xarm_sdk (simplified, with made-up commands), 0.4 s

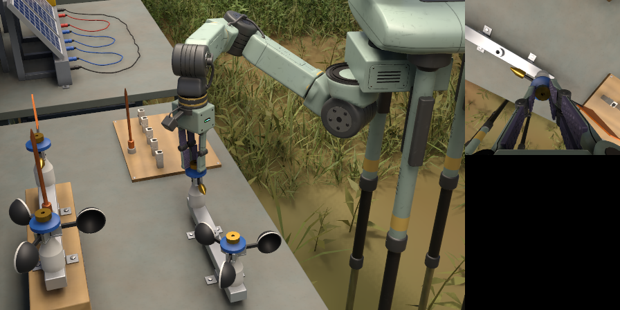R 615 161 154, 0 0 -100, 71 -70 0, 24. Base. Camera 587 1330 859, -4 -86 -51, -100 5 -1
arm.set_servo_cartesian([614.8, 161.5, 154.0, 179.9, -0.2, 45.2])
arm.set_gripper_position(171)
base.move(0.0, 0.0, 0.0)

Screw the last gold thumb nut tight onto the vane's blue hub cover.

arm.set_servo_cartesian([614.6, 160.6, 154.0, 180.0, -0.3, -11.6])
arm.set_gripper_position(144)
base.move(-0.1, 0.1, 0.0)
